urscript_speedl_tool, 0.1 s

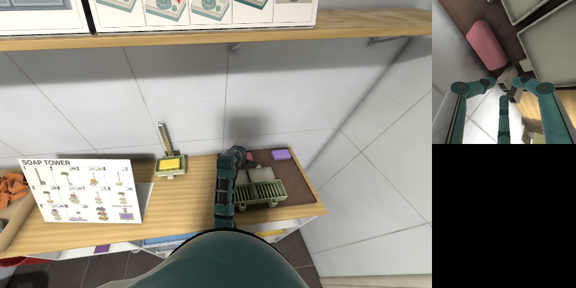R 83 656 478, -6 86 51, -81 26 -53, 35, tips 0 -26 152, 22 13 153, -22 13 152. Base. Head 10 49. Camera 1533, 0 75 66, 100 0 0

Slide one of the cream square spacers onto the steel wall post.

speedl(in_tool([0.027, 0.016, 0.051, 0.00, 0.00, 0.00]), a=5)
rq_move(194)
set_thumb([0.000, 0.000, 0.000])
set_index([0.000, 0.000, 0.000])
set_middle([0.000, 0.000, 0.000])
set_base([0.000, 0.000, 0.00])
set_head([0.00, 0.00])
